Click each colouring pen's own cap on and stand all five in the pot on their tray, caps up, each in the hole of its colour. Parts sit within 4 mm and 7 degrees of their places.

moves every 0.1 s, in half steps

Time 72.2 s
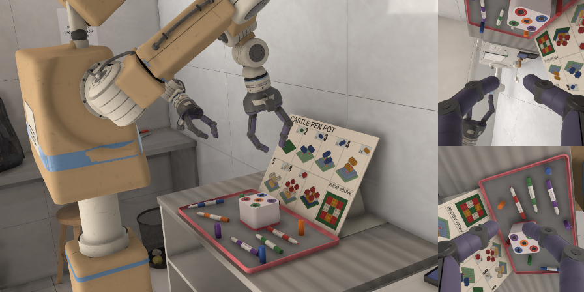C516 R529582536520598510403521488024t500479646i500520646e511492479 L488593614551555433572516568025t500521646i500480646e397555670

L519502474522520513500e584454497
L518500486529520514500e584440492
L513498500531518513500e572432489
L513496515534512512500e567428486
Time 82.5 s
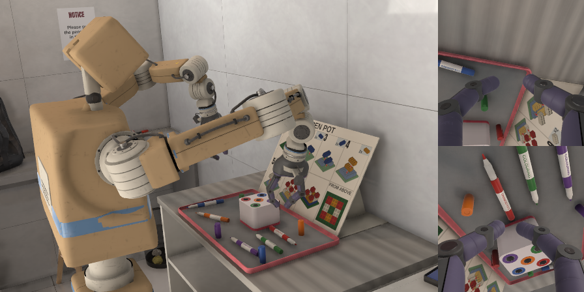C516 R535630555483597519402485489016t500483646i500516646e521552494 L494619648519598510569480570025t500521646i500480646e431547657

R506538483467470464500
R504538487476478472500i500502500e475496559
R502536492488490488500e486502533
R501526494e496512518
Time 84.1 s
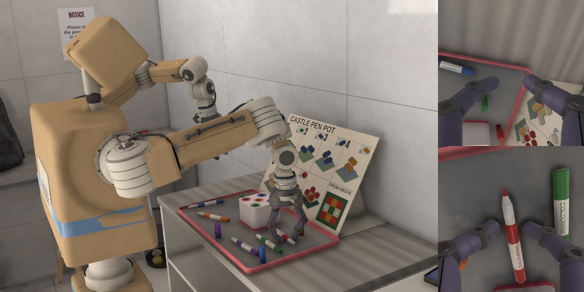C516 R537653552500600500403500475025t500479646i500521646e518560506 L494619648519598510569479570025t500521646i500480646e431547657

hold
Rt500505500i500495500
hold
Rt500505500
Rt500505500i500494500
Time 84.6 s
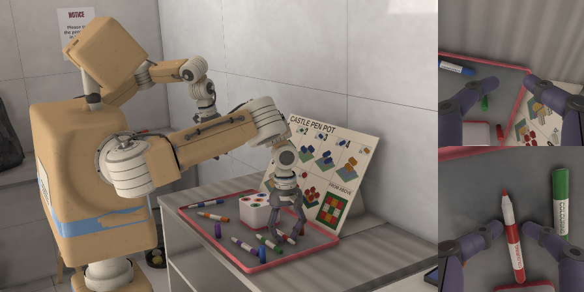C516 R537653552500600500403500475018t500484646i500519647e518560506 L494619648519598510569480570025t500521646i500480646e431547657

Rt500505500i500495500
Rt500505500i500494500
Rt500505500
Rt500505500i500493499
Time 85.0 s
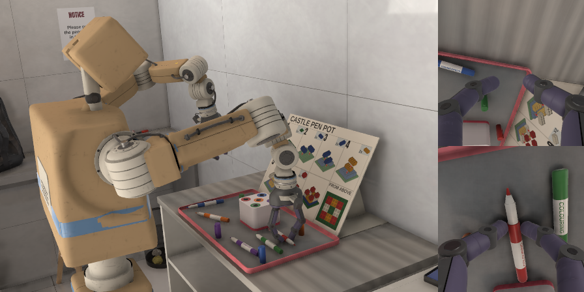C516 R537652552500600500403500475012t500489646i500518648e518560506 L494619648519598510569480570025t500521646i500480646e431547657

Rt500501499i500495498
Rt500504498i500489496
Rt500507496i500485494
Rt500508496i500485494
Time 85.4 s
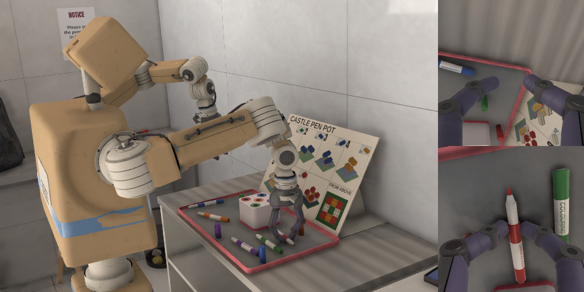C516 R537653553500600500403500475009t500490646i500516647e518560506 L494619648519598509569480570025t500521646i500480646e431547657

Rt500508496i500486495
hold
hold
R497472496
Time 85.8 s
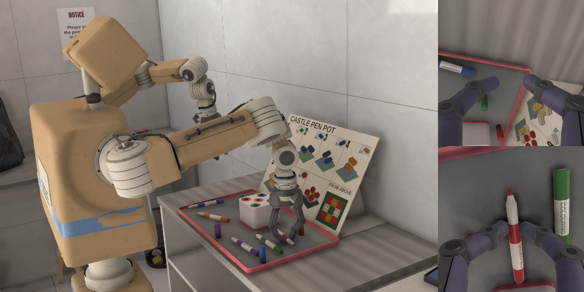C516 R537653553500600500403500475008t500490645i500516646e518560506 L494619648519598510569480570025t500521646i500480646e431547657

R496446498
R496424500503504504500
R495418502508512511500
R493424505518526522500
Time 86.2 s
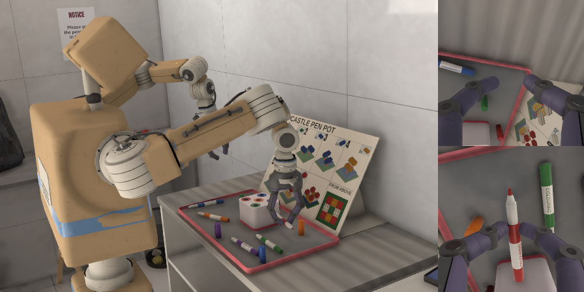C516 R537638553497600503402498479008t500490646i500515646e518552503 L494619648519598509569480570025t500521646i500480646e431547657

R490442511526538533500
R488452512531544537500
R487460514530544539500
R484462514527544540500
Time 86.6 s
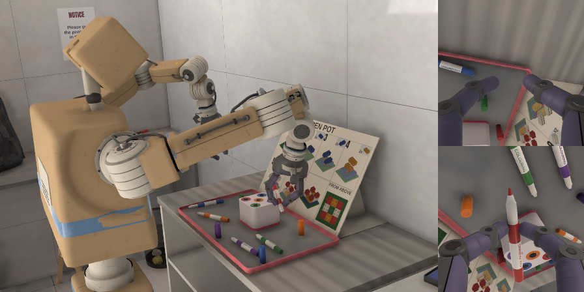C516 R534628557477593527404474507008t500490646i500515646e522553490 L494619648519598509569480570025t500521646i500480646e431547657

R483462516524546541500
R482462518519548543500
R481466520512546544500
R480468523507546546500
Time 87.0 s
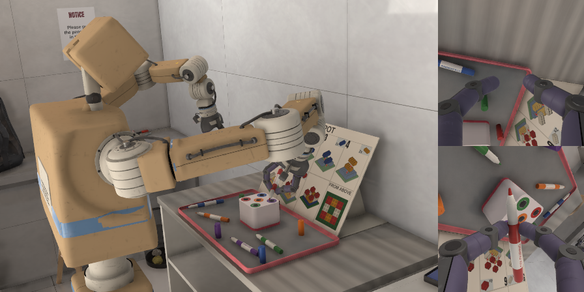C516 R531620562464579550424444532008t500490646i500515646e526561480 L494619648519598510569480570025t500521646i500480646e431547657

R479470525502544546500
R480472523499544548500
R479474525495542551500
R479476525492538552500e499526502
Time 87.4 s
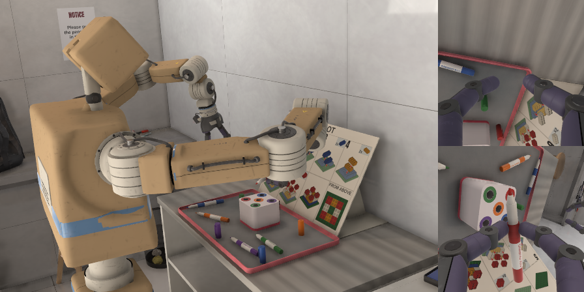C516 R527614567458566562457425551008t500490646i500515646e526569477 L494619648519598510569480570025t500521646i500480646e431547657

R479478525492538552500e500530500
R477478524490538553500
R477482524489534555500
R478486527487532558500
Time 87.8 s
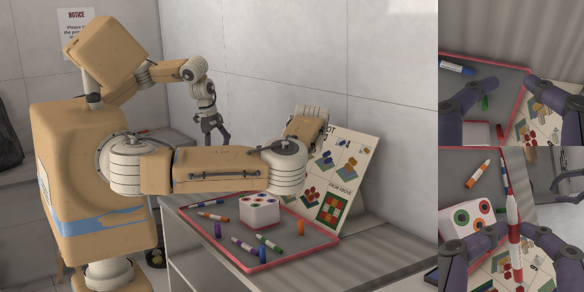C516 R522609574452552571510423563008t500490646i500515646e526577477 L494619648519598510569480570025t500521646i500480646e431547657

R481486526486530556500
R478488527483528556500
R476492526483526558500
R477496524483526556500
